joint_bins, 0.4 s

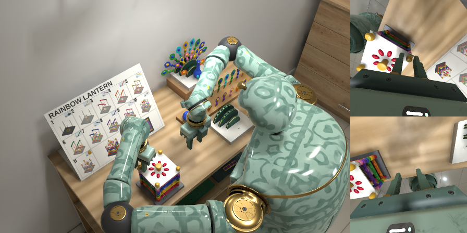R joints 114 20 -95 121 -114 101 -94, 383 -35 131, 0 0 -100, -30 -96 0, 40. L joints 108 39 -90 108 131 -112 18, 496 159 135, 0 0 -100, 100 5 0, 26. Torso joints 218. Base. Camera 55 659 1166, 33 -56 -76, -86 -51 0

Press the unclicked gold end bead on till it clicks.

128 128 128 128 128 128 128 93 153 142 128 139 158 115 134 139 128 128 128 128
